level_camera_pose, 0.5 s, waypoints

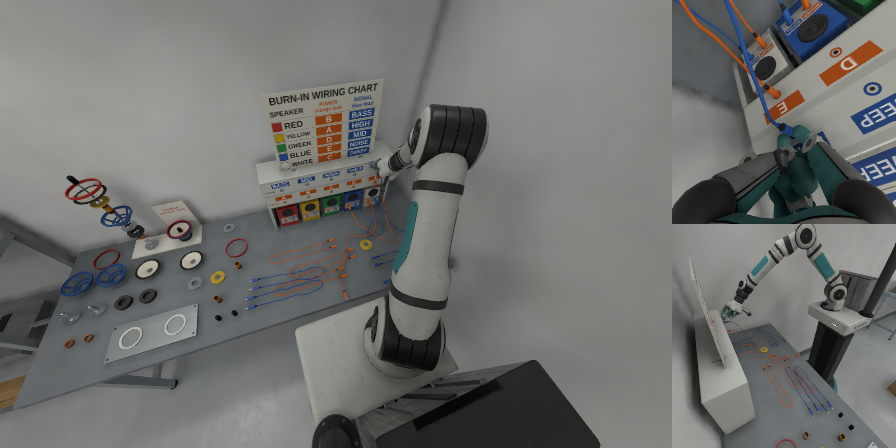R 199 667 791, -18 80 58, -23 -60 76, 34, tips 0 37 65, -15 13 84, 11 15 147, -11 15 147, 15 3 79. Base. Camera 919, 0 80 61, 100 0 0
R550667448482580558477440576034t500500500i500500500m500500500r500500500l500500500 B500500500

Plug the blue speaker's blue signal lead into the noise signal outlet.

R551667444479577561478436573030t500496526i521485440r501499499l481502441
